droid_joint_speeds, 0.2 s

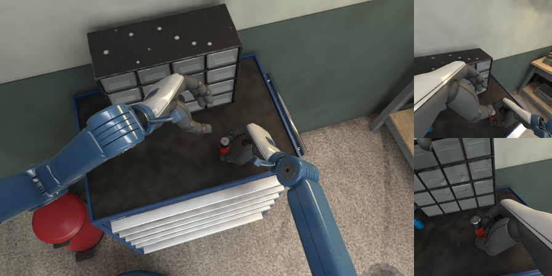R joints 60 20 -84 73 105 -35 5, 709 163 998, -46 51 -73, 76 65 -2, 17, tips 21 45 176, 34 82 178, 9 85 178, -14 61 79, -31 60 72. L joints 18 21 -17 139 0 -104 84, 659 205 1240, 48 -40 -79, -66 -76 -2, 54, tips 22 -28 176, 34 -104 178, 10 -104 178, -14 -57 94, -31 -56 84. Torso joints 605. Camera 380 -92 1968, 29 30 -91, 72 -69 0

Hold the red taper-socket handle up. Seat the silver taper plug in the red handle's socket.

[0.00, 0.00, 0.00, 0.00, 0.00, 0.00, 0.00, 0.88, -0.008, -0.106, 0.035, 0.013, 0.054, 0.020, 0.003, 0.053, 0.020, 0.000, 0.000, 0.000, 0.000, 0.000, 0.000, 0.00, 0.00, 0.00, 0.00, 0.00, 0.00, 0.00, 0.60, 0.000, 0.000, 0.000, 0.000, 0.000, 0.000, 0.000, 0.000, 0.000, 0.000, 0.000, 0.000, 0.000, 0.000, 0.000, -0.001]
